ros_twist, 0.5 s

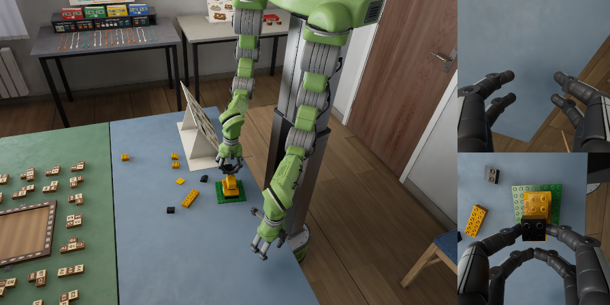R 322 51 151, 1 0 -100, -90 43 -1, 25, tips 19 -20 146, 18 21 146, -18 5 141, -18 -5 141. L 402 416 121, 0 0 -100, -99 -16 0, 53, tips 19 35 146, 18 -35 146, -18 -34 146, -18 35 147. Base. Camera 876 850 1074, -43 -63 -65, -84 55 2

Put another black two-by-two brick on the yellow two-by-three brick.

right_twist: {linear: {x: -0.014, y: -0.002, z: -0.005}, angular: {x: 0.00, y: 0.00, z: 0.01}}
right_gripper: {position: 0.010}
right_thumb: {thumb_x: 0.000, thumb_y: 0.000, thumb_z: 0.000}
right_index: {index_x: 0.000, index_y: 0.000, index_z: 0.000}
right_middle: {middle_x: 0.000, middle_y: 0.000, middle_z: 0.000}
right_ring: {ring_x: 0.000, ring_y: 0.000, ring_z: 0.000}
left_twist: {linear: {x: 0.001, y: 0.000, z: 0.000}, angular: {x: 0.00, y: 0.00, z: 0.00}}
left_gripper: {position: 0.054}
left_thumb: {thumb_x: 0.000, thumb_y: 0.000, thumb_z: 0.000}
left_index: {index_x: 0.000, index_y: 0.000, index_z: 0.000}
left_middle: {middle_x: 0.000, middle_y: 0.000, middle_z: 0.000}
left_ring: {ring_x: 0.000, ring_y: 0.000, ring_z: 0.000}
cmd_vel: {linear: {x: 0.000, y: 0.000}, angular: {z: 0.000}}
